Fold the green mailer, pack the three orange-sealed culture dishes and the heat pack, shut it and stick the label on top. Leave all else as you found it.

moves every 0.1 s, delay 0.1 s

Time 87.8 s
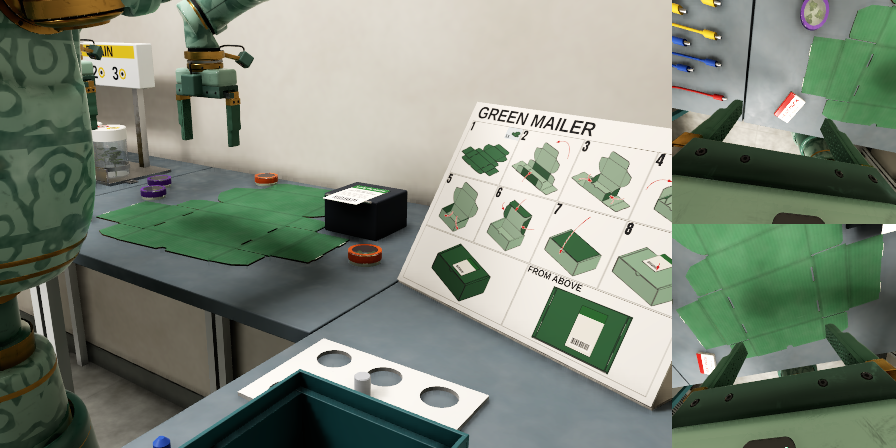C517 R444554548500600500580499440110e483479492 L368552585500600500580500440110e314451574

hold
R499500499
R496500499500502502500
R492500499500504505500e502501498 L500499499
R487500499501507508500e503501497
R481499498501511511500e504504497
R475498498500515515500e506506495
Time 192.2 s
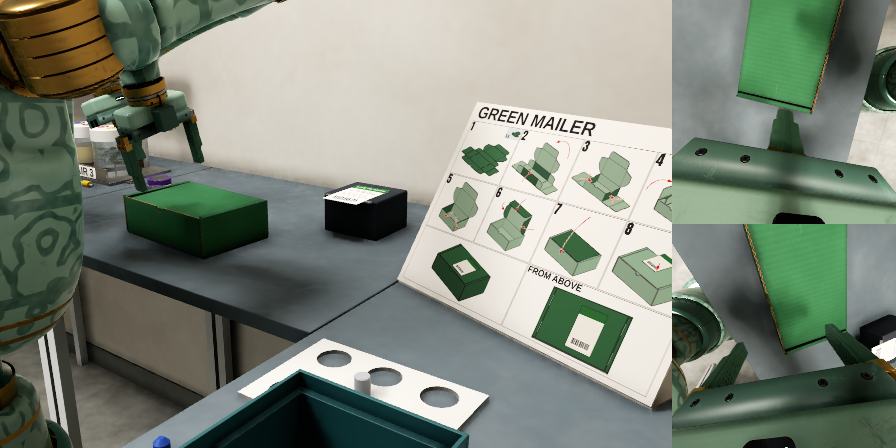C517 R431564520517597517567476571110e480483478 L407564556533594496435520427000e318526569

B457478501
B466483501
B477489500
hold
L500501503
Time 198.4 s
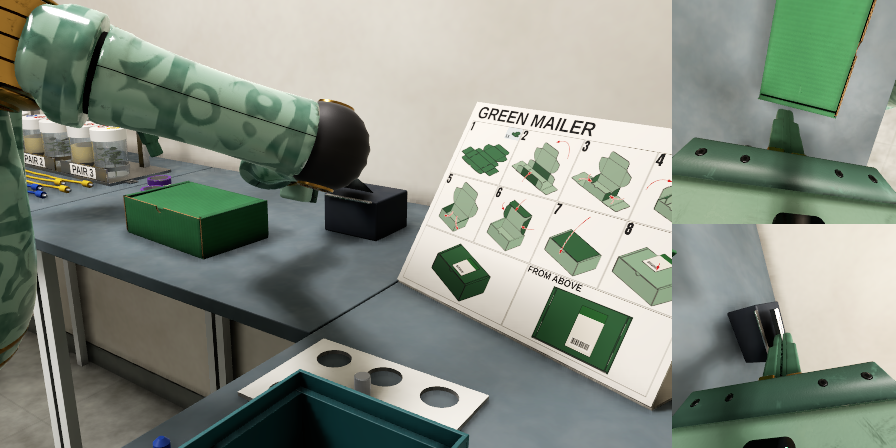C517 R497564532543530585519405524000e496532418 L413564567534594501435524428000e326526547

R447490502498504502500
R445493503499504501500
R444496503499503501500
R443498503e475521530
R443500503e472521529
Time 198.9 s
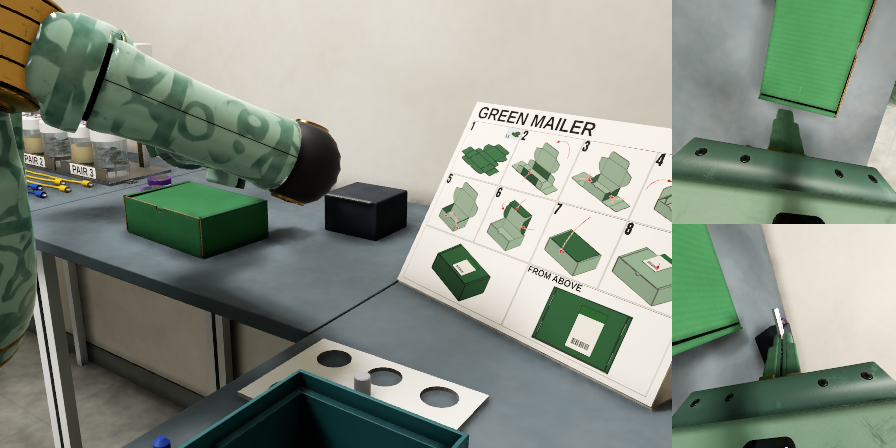C517 R468560533547534582523406526000e489539430 L413564567534594501435524428000e327526547

R444501503501500499500e467522528
R445502503502501498500e463523526
R449503503e463521522
R457503502502500499500e468516517
R471502501
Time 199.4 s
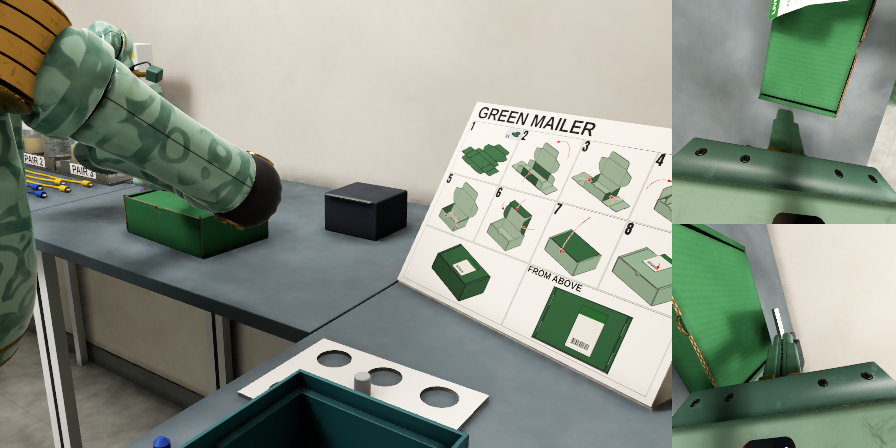C517 R440562535548531582521405524000e471550444 L413563567534594501435524428000e327526547

R487502500
hold
hold
hold
R499508503500498500500
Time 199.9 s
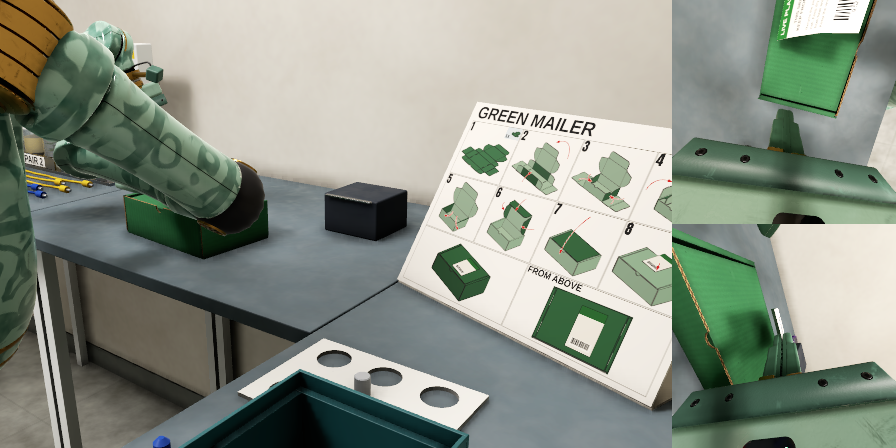C517 R435562535548530582521405523000e466553447 L413564567534594501435524428000e327526547

R499518505500497500500 L502500499
R498522501 L514503493
R496522496 L528506485
R496519495 L540508478
R496515496 L546509475
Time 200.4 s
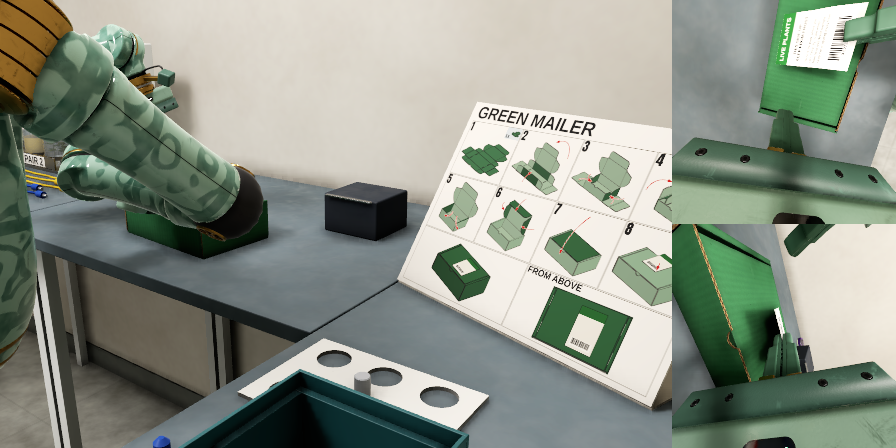C517 R433572535546530583520405523000e465554446 L421566563534594501435524428000e332527547

R498508497 L548510475
R499503498 L546511476
L536516480
L525521486
L512521493
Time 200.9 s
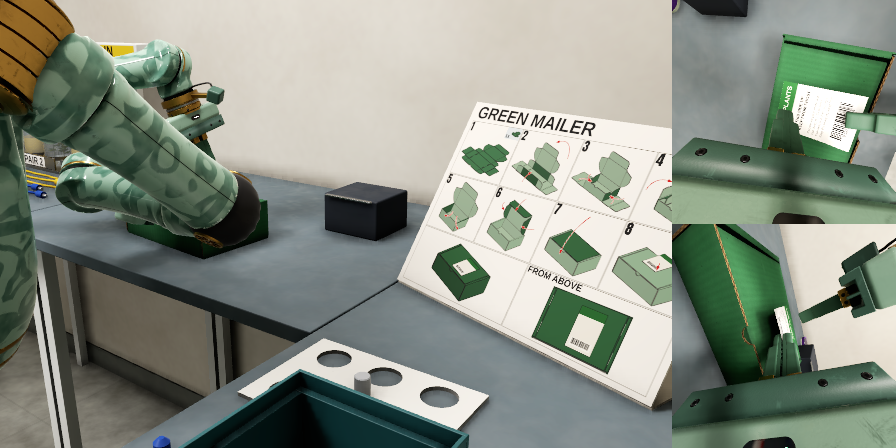C517 R433575534546530583520405523000e464556445 L444573552533594501435523427000e354529542

L504516498501500499500
L500509500
hold
L499502500
hold
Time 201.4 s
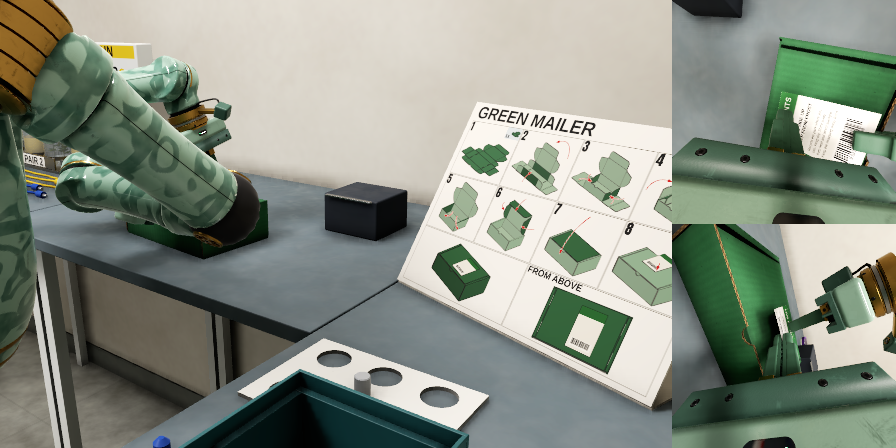C517 R433575535546530583520405523000e464556445 L446578551534594502436525428000e356533539

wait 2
R499498500500500500510
R499496498e502497502
R498495490
R496494482500499500520
R500490478497500503500
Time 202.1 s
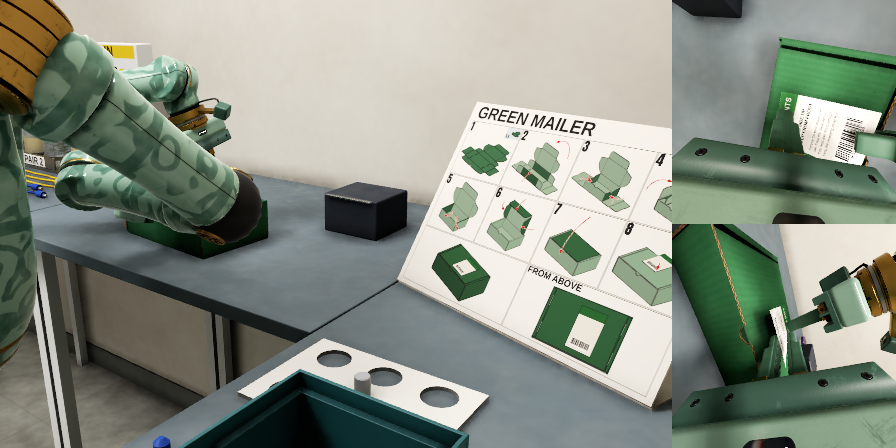C517 R432574533546530583520405523010e465556445 L446578550534594502435525428000e356533539

R508486479492500507500
R520479477485501513500e517497485
R530473475479501518520e520493486
R538473473478500518500e523489484
R544479473479499517500e528484482
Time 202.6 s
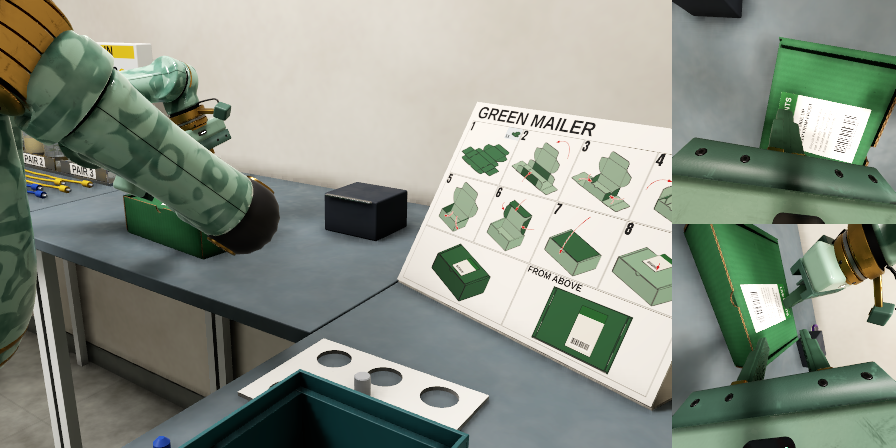C517 R439565521539554575536417542051e472556437 L446578550534594502435525428000e356533539

R549485474482500515500
R550489475484501512500
R543492480487501509500
R531495485491501507500
R517497492495501504500
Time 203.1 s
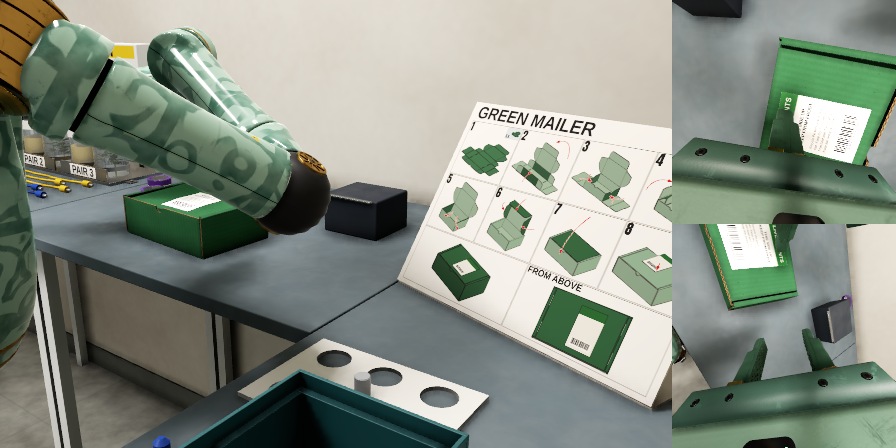C517 R463557507522582553554445564050e487545426 L446578550534594502435525428000e356533539

hold
hold
R500500500500500500500
hold
hold
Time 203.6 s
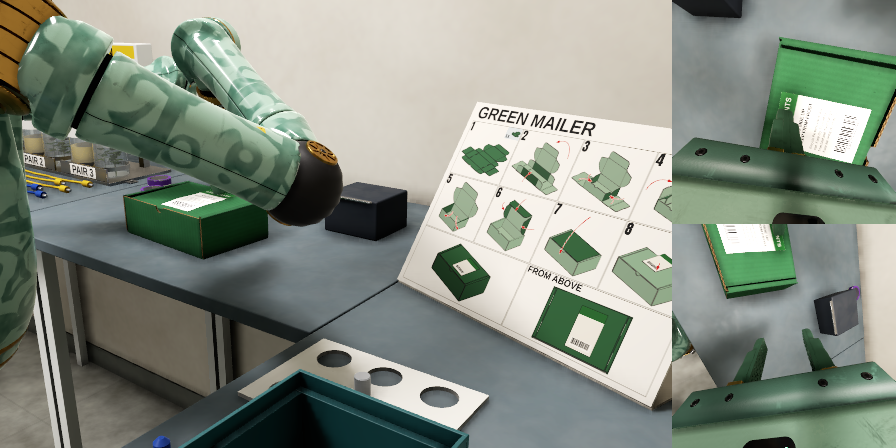C517 R467556505519585549556450566050e490543423 L446578550534594502435525428000e356533539

hold
hold
R500500501
R500501501
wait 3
L499497501
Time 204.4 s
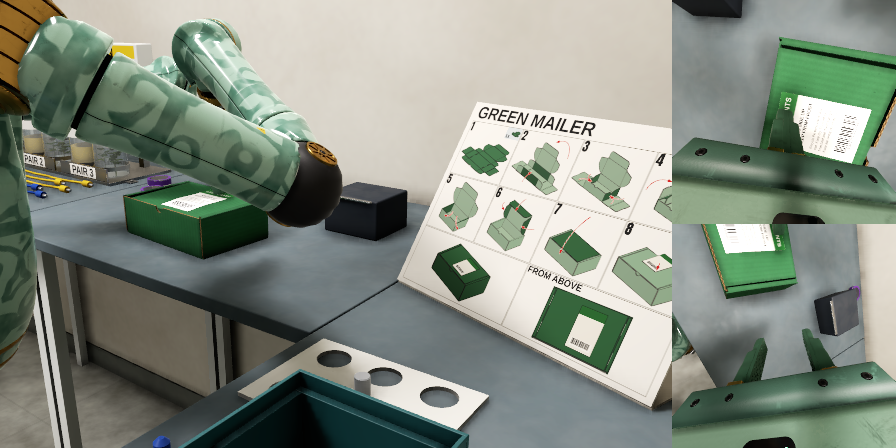C517 R467557505519585549556450566050e490543423 L446578550534594502435525428000e356533539

L499493500500500501500
L496493496502499503500
L492497491504498506500
L490501490505497509500
L490502490505498509500
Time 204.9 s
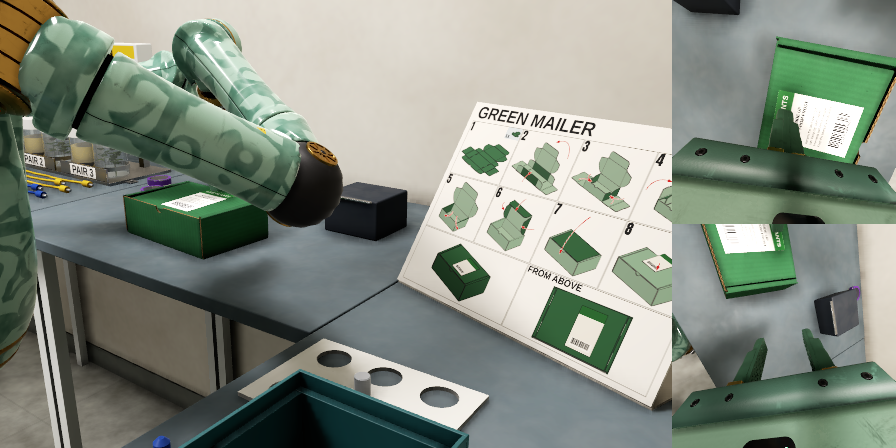C517 R467557506519585549556450566050e490543423 L445576549530595505435524427000e357531540

L493506492503499506500
L497509496501499503500
L499507499
L499502499
L499498499
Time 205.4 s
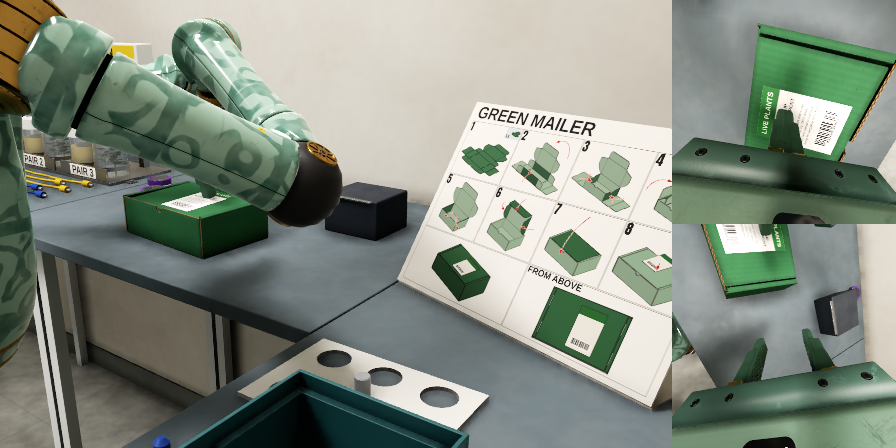C517 R467557506519585549556450566050e490543423 L442579546520597510435521427000e359530539

L498494498
L492493491
L486497484
L487505486
L494509493
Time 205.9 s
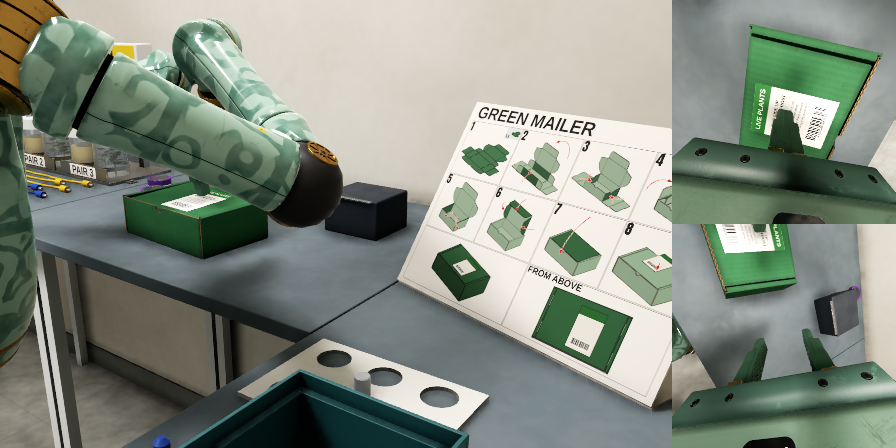C517 R467557506519585549556450566050e490543423 L439577542520597510435521427000e355530541

L498507498
hold
L500498499
L498493498
L492493491
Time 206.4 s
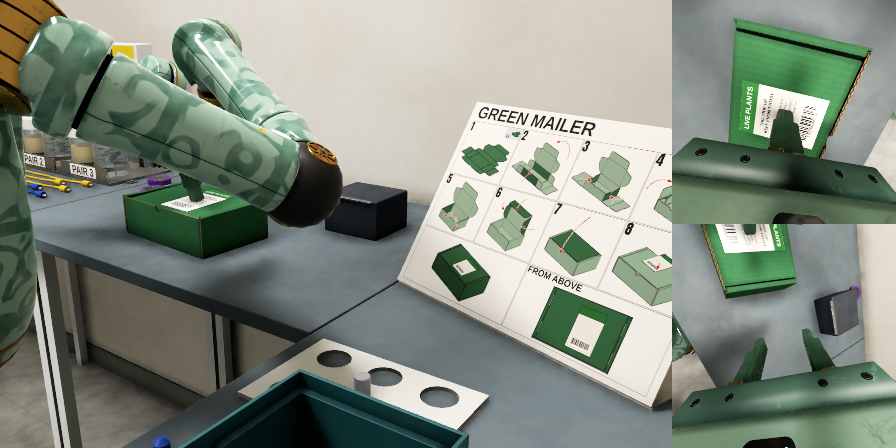C517 R467557506519585549556450566050e490543423 L437579541520597510435521427000e354531541

L486497484
L487505486
L493510493
L499508498
hold
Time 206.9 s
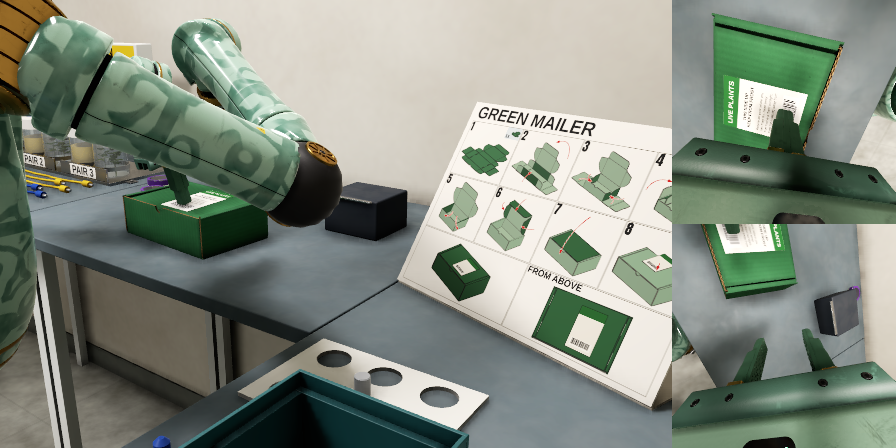C517 R467557506519585549556450566050e489543423 L432579535521597510435521427000e350531542

hold
L499488501500500500540
L495473505500500500540
L484464516499501498540
L472465526499501497540
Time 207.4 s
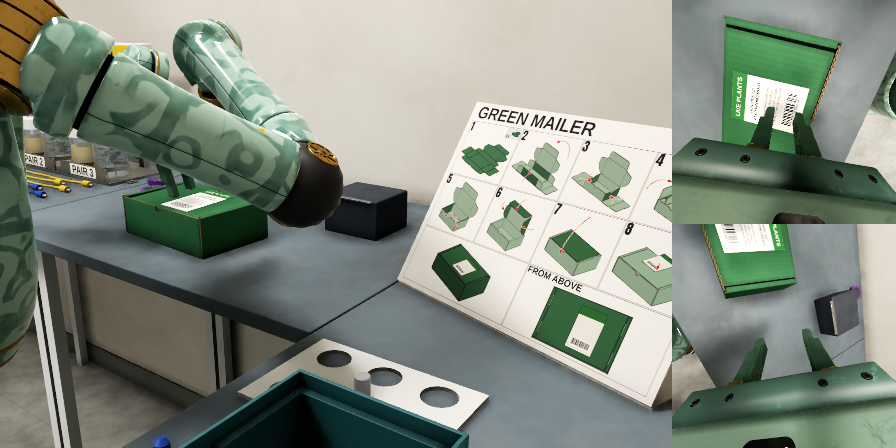C517 R467557506519585549556450566050e490543423 L431572537521597510435522427039e350528544

L466467533499500497530
L466468534499500498500
L471472529500501498500e468490505
L477478523500501498500
L487488513
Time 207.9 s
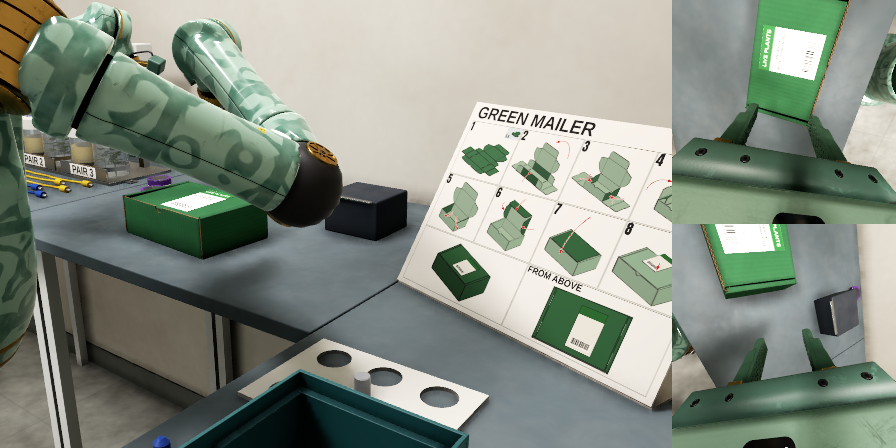C517 R467557506519585549556450566050e489543423 L414556553526596509435524428070e331520549

hold
hold
L500500499
hold
hold
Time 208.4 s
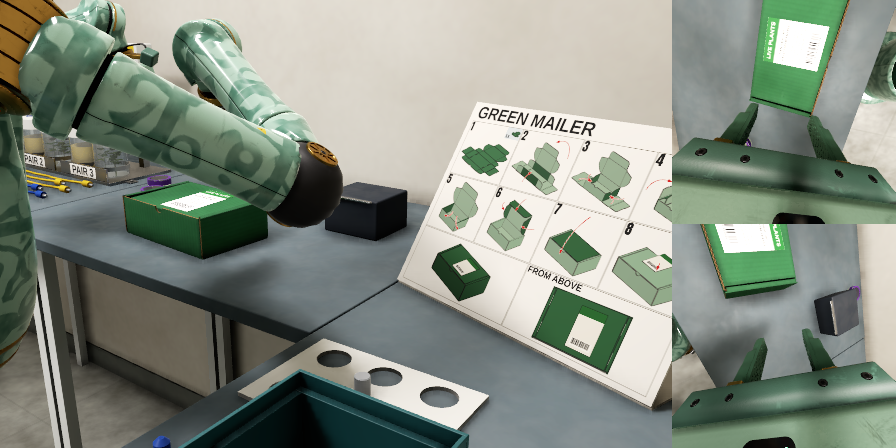C517 R467557506519585549556450566050e489543423 L412554555526596509435524428070e328519549

hold
hold
hold
hold
hold
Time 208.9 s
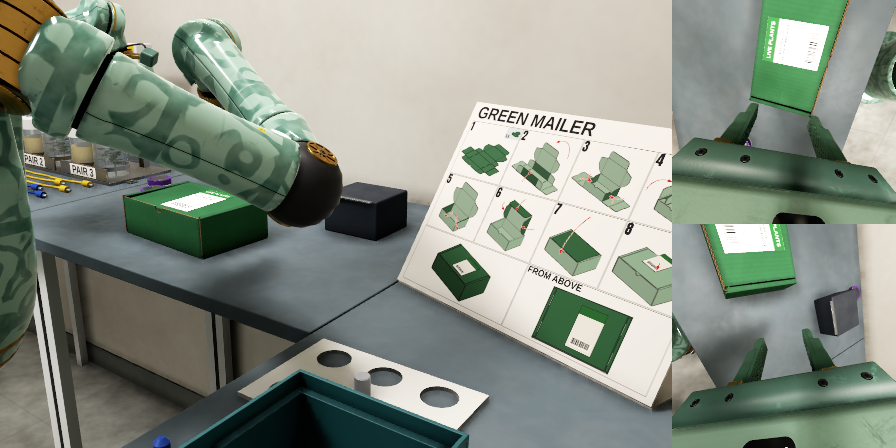C517 R467557506519585549556450566050e489543423 L412554555526596509435524428070e328519549

hold
hold
hold
hold
hold
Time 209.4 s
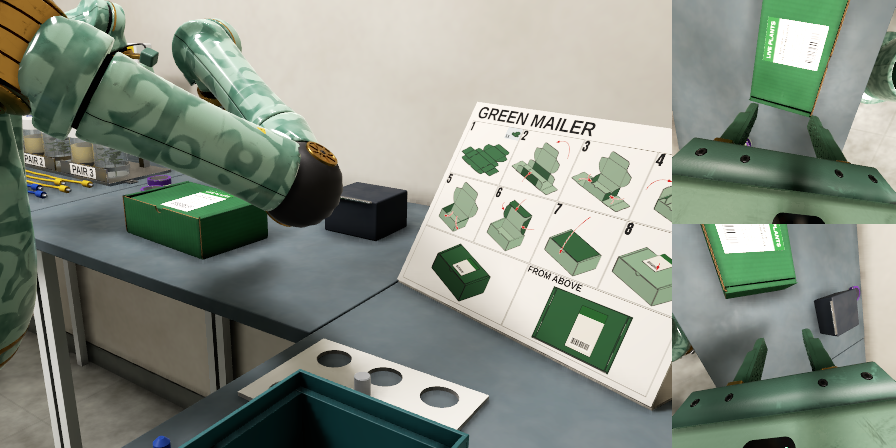C517 R467557506519585549556450566050e489543423 L412554555526596509435524428070e328519549

done
